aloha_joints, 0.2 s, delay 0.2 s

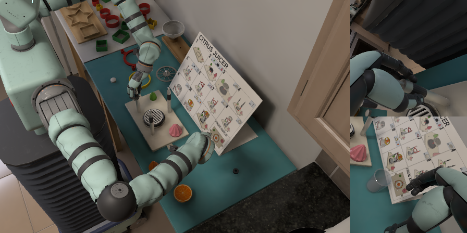R joints 4 92 -18 110 117 -46 -18, 392 -397 993, 0 1 -100, 76 65 0, 65, tips 12 0 104, 17 78 106, 4 78 105. L joints 100 23 -117 90 -42 56 57, 321 -16 933, 0 0 -100, 89 45 0, 18, tips 12 -24 105, 19 -54 105, 3 -54 104. Torso joints 332. Base. Camera 33 -878 1999, 28 52 -81, 88 -48 -1
[1.753, 0.395, -2.038, 1.578, -0.740, 0.975, 0.989, 0.22, 0.012, -0.024, 0.105, 0.019, -0.054, 0.105, 0.003, -0.054, 0.104, 0.072, 1.611, -0.320, 1.916, 2.042, -0.797, -0.320, 0.81, 0.012, 0.000, 0.104, 0.017, 0.078, 0.106, 0.004, 0.078, 0.105, 0.332, 0.000, 0.000, 0.000]

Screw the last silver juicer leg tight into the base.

[1.824, 0.523, -2.164, 1.899, -0.435, 0.182, 1.742, 0.24, 0.012, -0.024, 0.105, 0.019, -0.055, 0.105, 0.003, -0.056, 0.105, 0.071, 1.610, -0.319, 1.913, 2.045, -0.798, -0.324, 0.81, 0.013, 0.000, 0.104, 0.017, 0.078, 0.106, 0.004, 0.079, 0.106, 0.332, 0.000, 0.000, 0.000]
